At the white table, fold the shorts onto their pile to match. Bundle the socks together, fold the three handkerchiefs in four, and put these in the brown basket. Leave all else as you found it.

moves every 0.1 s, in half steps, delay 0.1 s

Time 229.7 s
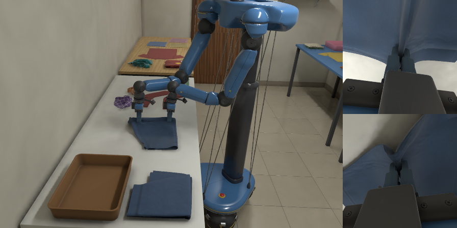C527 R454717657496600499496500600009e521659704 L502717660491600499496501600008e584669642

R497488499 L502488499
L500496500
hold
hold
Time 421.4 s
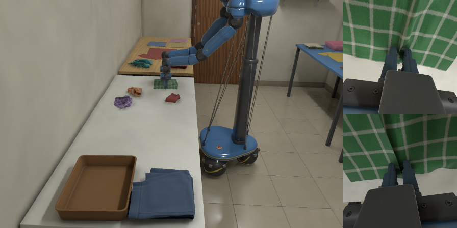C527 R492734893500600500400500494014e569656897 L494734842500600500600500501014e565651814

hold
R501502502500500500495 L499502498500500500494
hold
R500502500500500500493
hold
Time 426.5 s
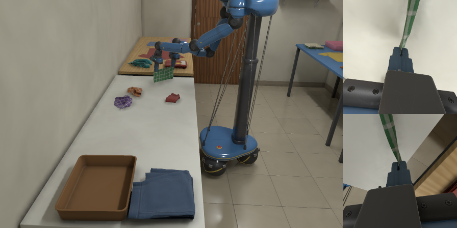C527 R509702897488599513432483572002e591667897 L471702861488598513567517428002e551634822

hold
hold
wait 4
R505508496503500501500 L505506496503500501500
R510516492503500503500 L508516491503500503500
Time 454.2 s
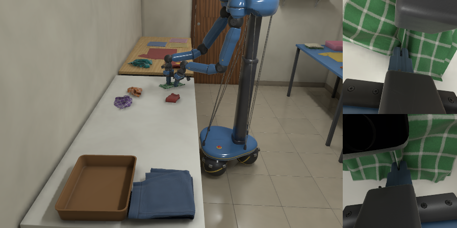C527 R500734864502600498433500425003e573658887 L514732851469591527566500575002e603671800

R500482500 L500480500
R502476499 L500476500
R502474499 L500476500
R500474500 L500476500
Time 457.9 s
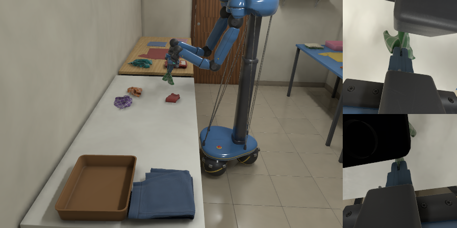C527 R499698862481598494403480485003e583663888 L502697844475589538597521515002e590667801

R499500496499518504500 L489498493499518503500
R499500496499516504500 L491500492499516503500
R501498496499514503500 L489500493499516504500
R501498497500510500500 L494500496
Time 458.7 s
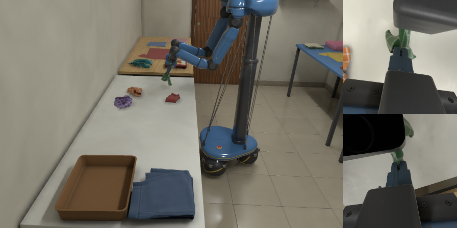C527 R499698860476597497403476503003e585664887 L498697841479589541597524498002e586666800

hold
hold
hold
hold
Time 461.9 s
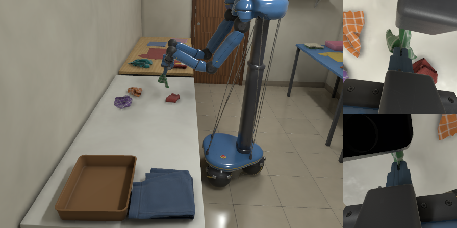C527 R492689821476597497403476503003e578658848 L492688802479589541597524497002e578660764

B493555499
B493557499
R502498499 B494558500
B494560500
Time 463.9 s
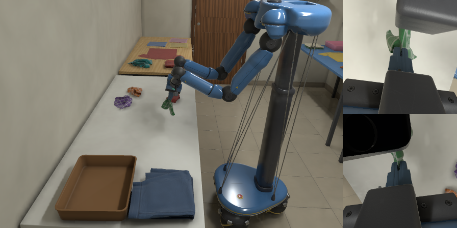C527 R503689699476597498403476504003e589658725 L503688680479588542597524497002e589661642

B496530500
B497526500
B498521500
B498517500
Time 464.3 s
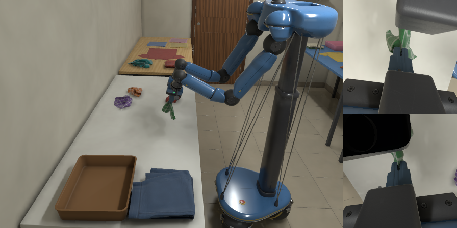C527 R505689686476597498403476504003e591658712 L504688668479588542597524497002e590661628

B499512500
B499508500
hold
hold
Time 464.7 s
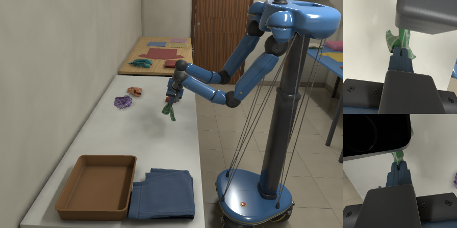C527 R505689681476597498403476504003e591658706 L504688663479588542597524497002e591661622

hold
hold
hold
hold
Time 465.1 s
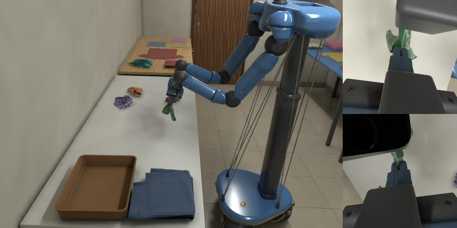C527 R505689682476597498403476504003e591658706 L504688663479589541597524497002e591661622

hold
hold
hold
hold
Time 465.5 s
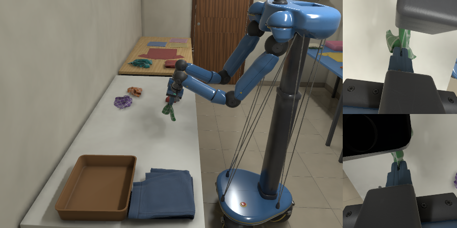C527 R505689682476597498403476504003e591658706 L504688663479589542597524497002e591661622

hold
R497512499500500506500 L499512498500500506500
R497524499500500513500 L497524497499500511500
R497528499501500515500 L497528499500500513500
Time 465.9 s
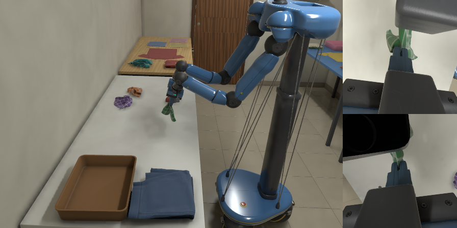C527 R504691682473596498404473504003e592659706 L504690663477588542596527497002e592661622

R497528499501500515500 L497528499501500515500
R497530497501500515500 L497530497501500515500
R499530496501500515500 L497530497501500515500
R501530497501498515500 L501530497499500515500
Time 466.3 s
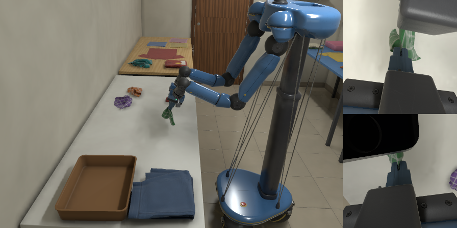C527 R504698681463593498407463503003e598662707 L503696663468585542593537497002e597664621

R506530498501498515500 L508530497500500517500
R512528498499500515500 L513528495501500516500
R518528498499500515500 L518528496500500513500
R525528498501500515500 L522526497500500513500
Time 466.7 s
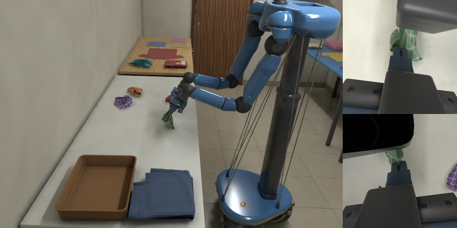C527 R505704681452588498412453503003e606666709 L505703662458580542588548497002e606667619

R528526497501500515500 L528526497501500515500
R533522497500500513500 L535524497500500513500
R537520498499500511500 L537520498500498513500
R540518499501500510500 L542518498502500512500
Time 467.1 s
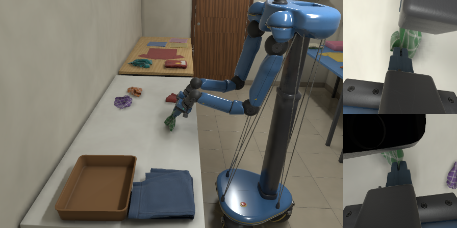C527 R512710680444583498417444502003e617670711 L511709661450576542583556497002e616671617

R542516500502500512500 L544516498501500510500
R544516500500500513500 L544514498499500511500
R544516500499500511500 L544516498499500511500
R544518498501500508500 L542518498501500510500
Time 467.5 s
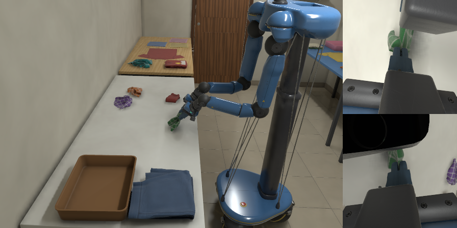C527 R522714680437578498422437502003e629672715 L521712661444571542578563497002e629672614

R542520498501500508500 L540518499501500510500
R538520500501502510500 L540522499501500508500
R538522500501500508500 L539524497501500508500
R538524500499500509500 L537522498499500509500
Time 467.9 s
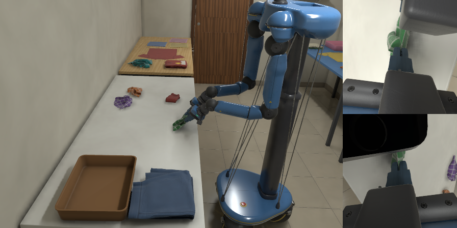C527 R531718679432573499427432502003e638673720 L530717661439567543573568498002e640672610

R536522500499500509500 L535522498499500509500
R534522499501500508500 L534520499501500508500
R532520500500500506500 L534520499500500506500
R532520500500500506500 L532520500500500506500
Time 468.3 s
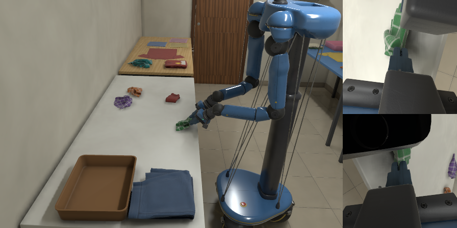C527 R538723679427569499431427502003e645672725 L538722660435563543569573497002e649671607

R529520499 L529520499
R529520499501500504500 L529520499501500504500
R527518499501500504500 L527520499
R525518500 L525518498499500504500
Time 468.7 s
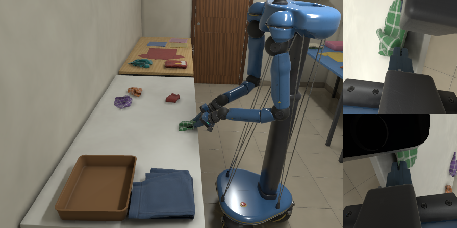C527 R545728679425566499434425502003e649671729 L545726660433561543566575498002e654670604

R523518500499500503500 L525518498
R523518500499500504500 L525518500501500502500
R523516500 L521514499501500502500
R515508499 L515508499
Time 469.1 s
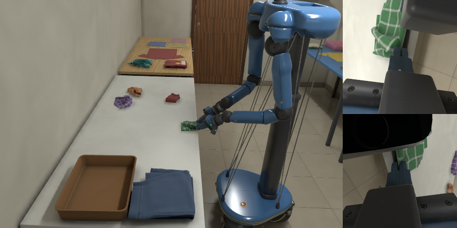C527 R550732679423564499436423502003e651671732 L550730660432559543565576498002e657669601

hold
hold
hold
hold
R500500500 L497498499500500500506
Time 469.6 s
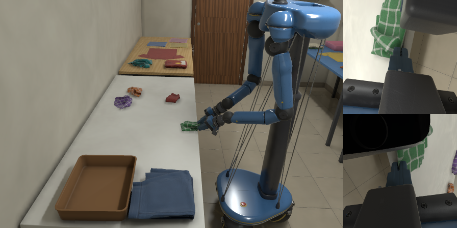C527 R552732679423564499436423502003e651671733 L551731660432559543564577498002e658669600

L496496499500500500510
L496494499
L496494499500500500514
L496496501
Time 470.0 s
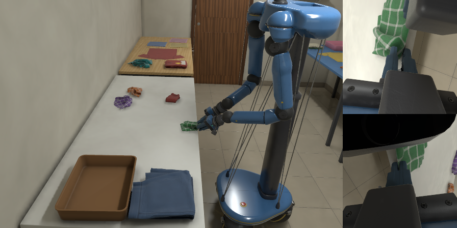C527 R552732679423564499436423502003e651671733 L550730660432559543564576498017e658669601

L496496501
L500496500
L506498498
L513498495
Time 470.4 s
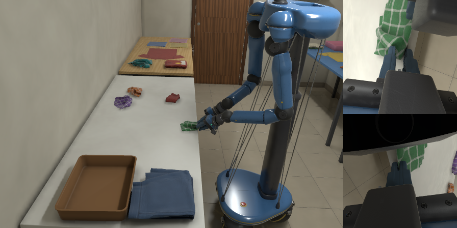C527 R551732679423564499436423502003e651671733 L550729660432559543564576498018e658669601

L521494493500500500505
L523490492
L521484493500500500507
L514474493
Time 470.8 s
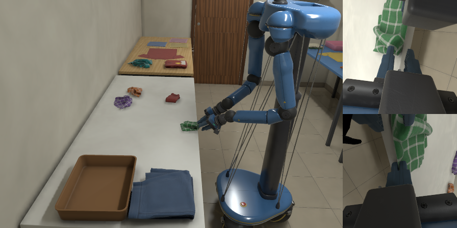C527 R552732679423564499436423502003e651671733 L554728658432559543564576498025e661668599

L509466495
L506462498
L506464500500500500503
L504468499
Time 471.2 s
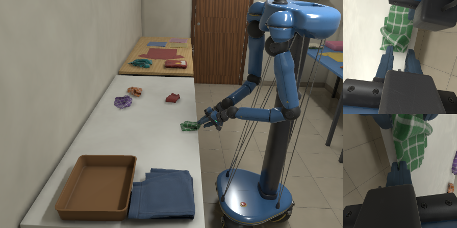C527 R552732679423564499436423502003e651671733 L556720657432559543565576498028e665666597

L502474499
L502486499
hold
hold
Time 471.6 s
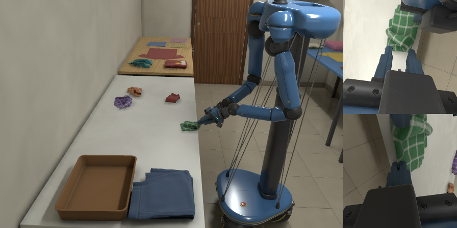C527 R552732679423564499436423502003e651671733 L557716657432559543564576498028e666665596

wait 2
L492500507499500492500
L484500514499498484497
L476500517497498480500
L477502519499500477500
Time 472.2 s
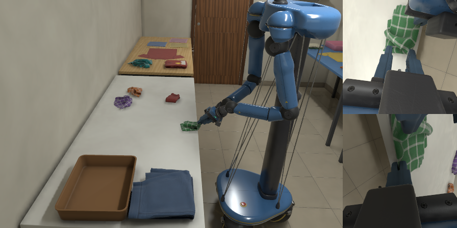C527 R552732679423564499436423502003e651671733 L555716659436565542570571498028e663667598

L475504519498500475500
L475502521497498473500
L474502524497498472500
L470502525498500469497
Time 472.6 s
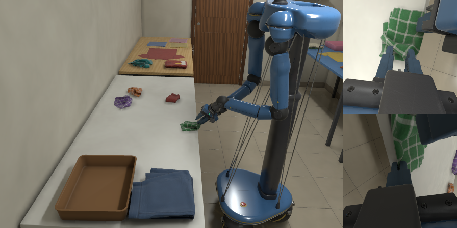C527 R552732679423564499436423502003e651671733 L549717664449576540583556498025e652671604

L469502526497500467500
L470506525497498467500
L471510527497500467500
L474514530498500469500
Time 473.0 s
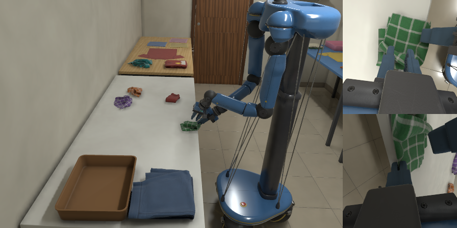C527 R551732679423564499436423502003e651671733 L542718669470587539594534497022e635673612

L476516529499500471500
L479516526499500473500
L482522517500500481500
L491532510501500489500
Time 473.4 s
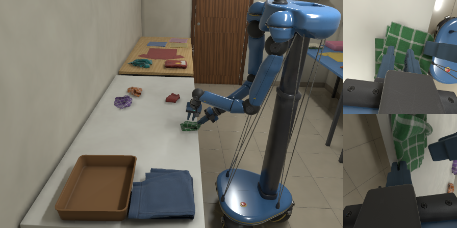C527 R551732679423564499436423502003e651671733 L537722676489592538599513497022e618671620

L497540503
L500538500
L501522491
L499506485
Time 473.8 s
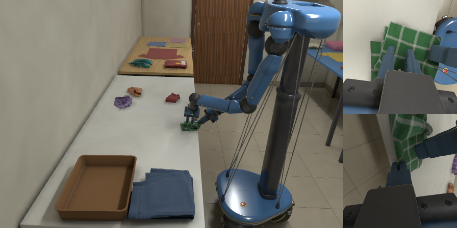C527 R552732679423564499436423502003e651671733 L536730676492592538599510497022e614670622

L498500482
L499500479
L500500477
L500500475
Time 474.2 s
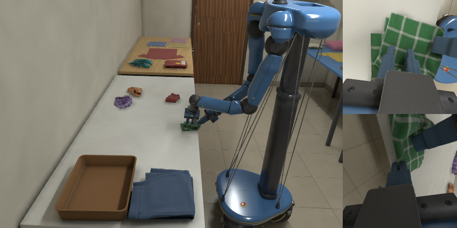C527 R551732679423564499436423502003e651671733 L536730672492592538599510497022e615670620

L500498475
L500498475
L500498477
L499496479
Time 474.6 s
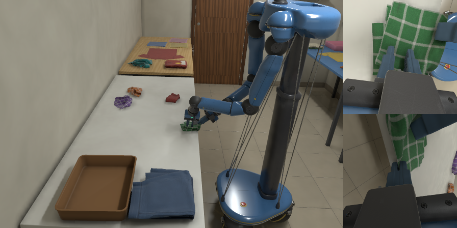C527 R552732679423564499436423502003e651671733 L536730666492592538599510497022e616670619

L498494482
L499496485
L501498491
hold
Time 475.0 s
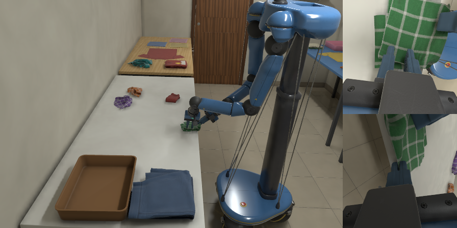C527 R551732679423564499436423502003e651671733 L536729662492592538599510497022e617671618

hold
hold
L499492496490500497507
L497486492481498494514
L497484491477498493500
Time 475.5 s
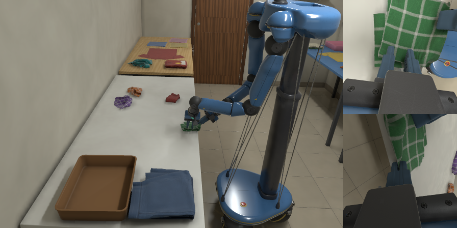C527 R552732679423564499436423502003e651671733 L536729662492593536599509497022e617671618

L499490490474498492521
L497502486472498493500
L498514482472500493511
L499520485477500493500
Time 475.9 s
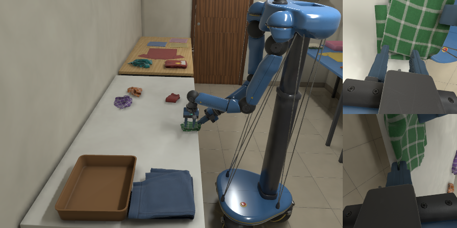C527 R552732679423564499436423502003e651671733 L535727659497599517600503497043e612669621

L499522492482500498500
L499522496487500500500
L499520498492500501500
L501512497496500499500
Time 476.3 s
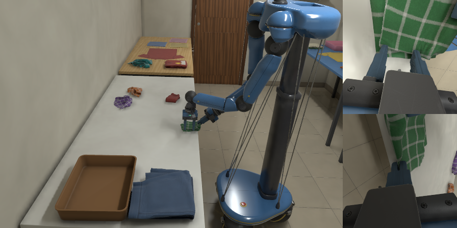C527 R551732679423564499436423502003e651671733 L535732657500600502600500497044e608668624

hold
L500500500
hold
hold
R498498501500500500510 L500484500
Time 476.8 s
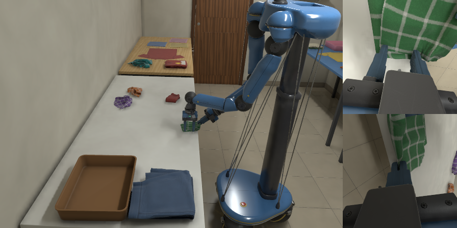C527 R551732679423564499436423502003e651671733 L535733657500600500600500497044e608667624

R496496501500500500509 L500466500
R496494499 L499454498498498501500
R496494499500500500515 L499452492499496503500
R496494501 L496450482503488508500
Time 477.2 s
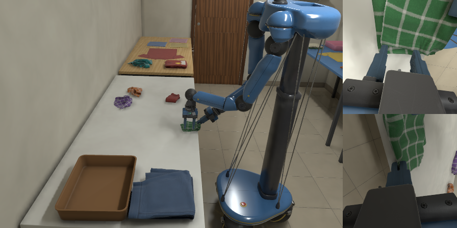C527 R551732679423564499436423502003e651671732 L535727657500600500600500497044e608668624

R498494501 L495450474502478512500
L494452470502476512500
R506498498500500500508 L495454472501478510500
R515498499 L493460475501480510500
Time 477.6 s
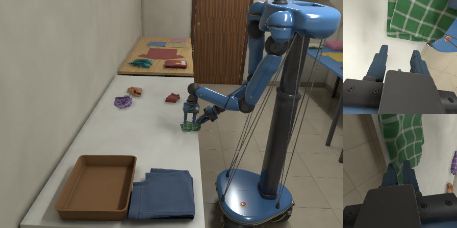C527 R550731679423564499436423502018e651671732 L534716652492600501599508511044e612669622

R519496500 L493468479501484508500
R523492500 L498482488499490504500
R523488500500500500504
R516478499
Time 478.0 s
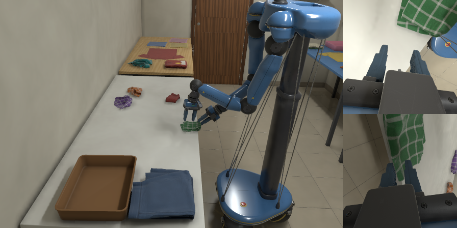C527 R554730679423564499436424502020e652670735 L533709647486599500596513523044e614670620

R510470499
R506466500
R504464501500500500503
R504464501
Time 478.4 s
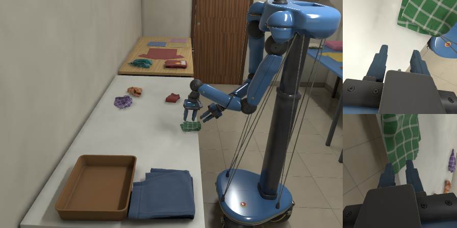C527 R557724679424564499436424502024e654669738 L533709647486599500596514523044e614670620

R506468498
R504472499
R503476501
R503486501
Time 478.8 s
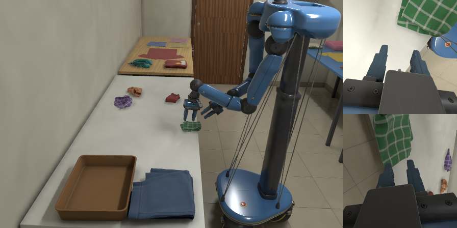C527 R558716678424564499436424502027e654669739 L533709647486599500596514523044e614670620

hold
hold
R489488506495506498503 L494488494503494501500
R480478511487512494500 L490478489503486503500
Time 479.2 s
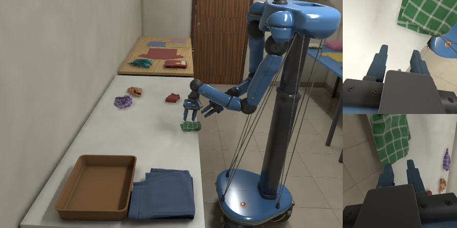C527 R558715679424564499436424502027e655669740 L533709647486599500596514523044e614670620

R477472514485514493500 L488474485504482505500
R478472516485514493500 L488474485504482505500
R478472516485514493500 L488472485504482505500
R476470517484516491500 L487470486504482505497
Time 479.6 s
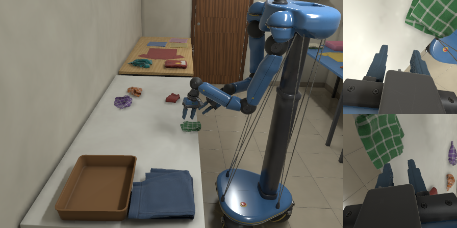C527 R554709682427568499432428516030e655669736 L530704645483599501592516535044e613669620

R474466517482518489500 L486468484504480505500
R472466518482518489500 L485468482504478505500
R468464517482518489500 L483466482506478506500
R467460520482520489503 L482464483506478506500
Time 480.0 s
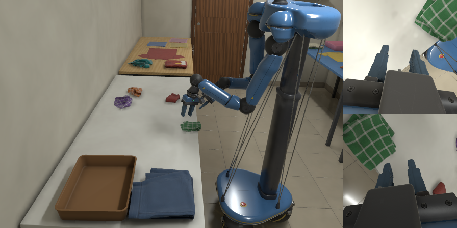C527 R548702686432574499431437534030e653671730 L527697641479598501585518549041e611669619

R459456522482520489500 L477460489504476507500
R451454525481522487504 L475458494504474505500
R442450528482522485500 L470456504506474504500
R436448528486522484500 L464454512507476502500
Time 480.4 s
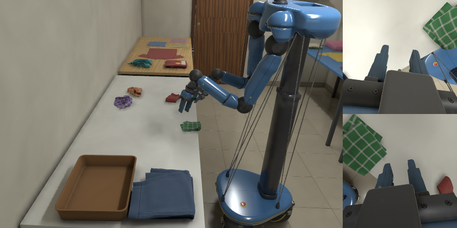C527 R539693690439579497432450554030e644672723 L522688638474596501574519565041e607668620

R429446528488524483500 L459452522508476499500
R424444530488524483500 L453450531508476497497
R424444532488522483500 L452450538508476497500
R426444532488522483500 L453450541508476497500
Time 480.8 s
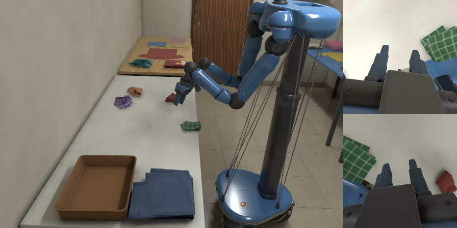C527 R524681697449586498438465570034e620671715 L513678643474596501560515578041e595662624

R429446528488522485500 L454452543508478499500
R431448528488522485503 L455454541508480499500
R435448526491520486500 L458454538508480497500
R438450523491518486500 L459456535508480497500
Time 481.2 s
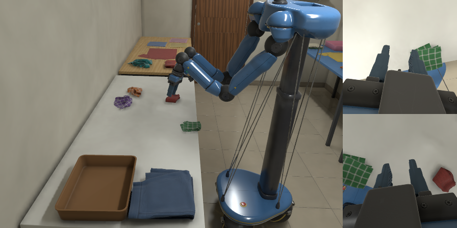C527 R507669703460592498447479582034e595662714 L503667652475597502546510588038e582653630

R442454522490518489500 L461460534506482500500
R446458523490516489500 L463462534506482500500
R450460521492514488500 L464462531506484500500
R450460519492516490500 L467464528506484498500
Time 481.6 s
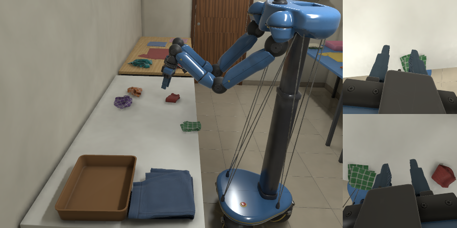C527 R494659709469595495457491590037e577649716 L494658660476597504532504595038e572643635

R453462516492516490500 L469466527506484498500
R457466517493512492500 L470470525504486501500
R474478511496508495500 L482482515503492501500
hold
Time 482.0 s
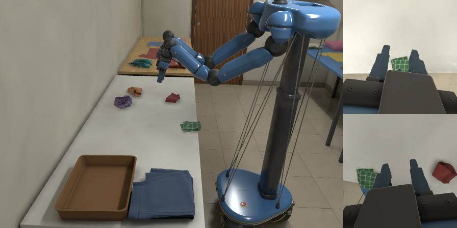C527 R483651713477597493467499594037e565636719 L486651666476597504521501598038e565634639

R502498499
hold
L502498499
hold
